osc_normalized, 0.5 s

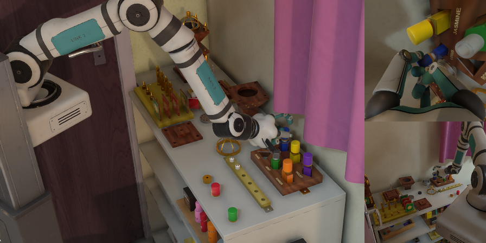R 599 -447 87, 84 -13 -53, 1 97 -23, 21, tips 0 -19 149, -22 7 87, -9 -14 111, -10 16 149, -39 -13 146. Base. Camera -594 -1286 1115, 57 61 -55, 69 -72 -8

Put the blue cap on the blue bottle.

[-0.005, 0.010, 0.001, 0.005, 0.000, -0.637, 0.93, 0.000, 0.028, -0.023, 0.000, 0.000, 0.000, 0.000, 0.000, 0.000, 0.000, 0.000, 0.000, 0.000, 0.000, 0.000, 0.000, 0.000, 0.000]
